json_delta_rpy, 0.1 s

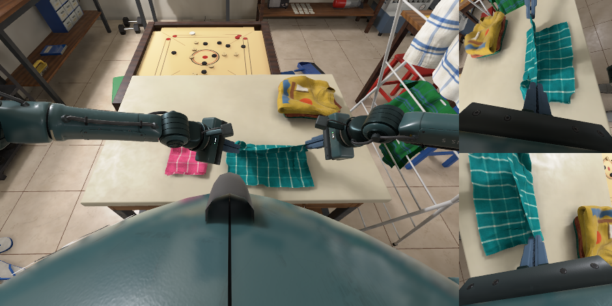R 475 -237 862, 40 34 -85, 90 2 43, 2. L 457 -15 866, 28 -64 -71, -85 17 -49, 2. Base. Head 0 55. Camera 101 0 1354, 57 0 -82, 0 -100 0

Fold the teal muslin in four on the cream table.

{"right": {"position": {"x": -8.6, "y": -0.1, "z": -4.2}, "rotation": {"roll": 0.2, "pitch": -0.7, "yaw": 0.3}, "grip": 0.00}, "left": {"position": {"x": -8.5, "y": -0.5, "z": -4.4}, "rotation": {"roll": 0.1, "pitch": -1.0, "yaw": -0.3}, "grip": 0.00}}
